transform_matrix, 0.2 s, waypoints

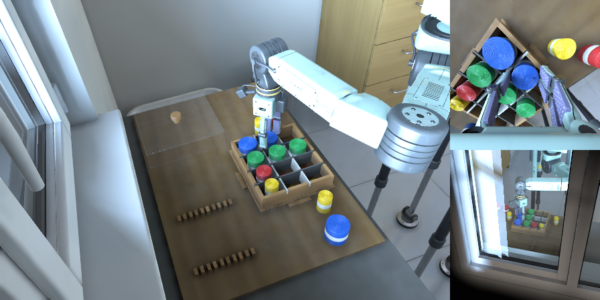R 604 -140 79, 0 0 -100, -74 -67 0, 55. Base. Camera 950 540 781, -22 -68 -70, -93 37 -7
matrix: 0.674 -0.739 0.002 0.604 -0.739 -0.674 -0.002 -0.140 0.002 0.000 -1.000 0.079; gripper: 0.055
base: 0.000 0.000 0.000

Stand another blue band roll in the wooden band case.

matrix: 0.680 -0.733 0.005 0.604 -0.733 -0.680 -0.001 -0.140 0.005 -0.003 -1.000 0.081; gripper: 0.057
base: -0.001 0.000 0.000
